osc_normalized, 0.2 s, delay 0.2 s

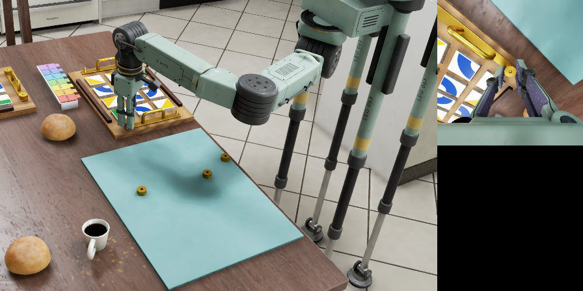R 701 -191 49, 0 0 -100, 80 60 0, 22. Base. Camera 1369 1022 986, -51 -63 -59, -82 57 11

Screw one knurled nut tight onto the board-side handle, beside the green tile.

[0.000, 0.000, 0.000, 0.000, 0.000, 0.463, 0.38, 0.000, 0.000, 0.000]
